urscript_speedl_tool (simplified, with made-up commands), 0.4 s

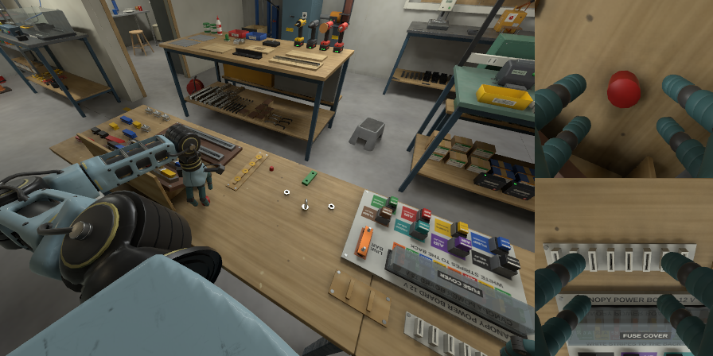R 401 421 -15, 0 100 1, -86 0 50, 54, tips 18 -35 131, 19 35 131, -19 35 131, -19 -35 131. L -218 531 432, 0 100 0, 4 0 -100, 54, tips 19 35 131, 19 -35 131, -19 -35 131, -19 35 131. Base. Head 46 46. Camera 1456, 0 72 69, 100 0 0

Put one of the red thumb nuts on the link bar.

right: speedl(in_tool([0.160, -0.234, -0.055, 0.00, 0.00, 0.00]), a=5)
right: rq_move(131)
right: set_thumb([0.000, 0.000, 0.000])
right: set_index([0.000, 0.000, 0.000])
right: set_middle([0.000, 0.000, 0.000])
right: set_ring([0.000, 0.000, 0.000])
left: speedl(in_tool([0.001, 0.001, -0.001, 0.00, 0.00, 0.00]), a=5)
left: rq_move(131)
left: set_thumb([0.000, 0.000, 0.000])
left: set_index([0.000, 0.000, 0.000])
left: set_middle([0.000, 0.000, 0.000])
left: set_ring([0.000, 0.000, 0.000])
set_base([0.000, 0.000, 0.000])
set_head([0.00, 0.00])
